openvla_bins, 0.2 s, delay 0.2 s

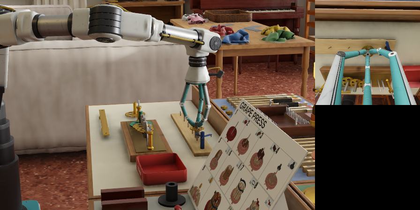R 137 63 1824, 1 97 26, -36 25 -90, 9, tips 0 -10 200, 10 6 200, -9 6 200. Camera 616, -2 -97 -26

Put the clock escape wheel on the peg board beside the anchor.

128 128 128 128 128 128 13 128 123 130 135 131 130 122 131 130
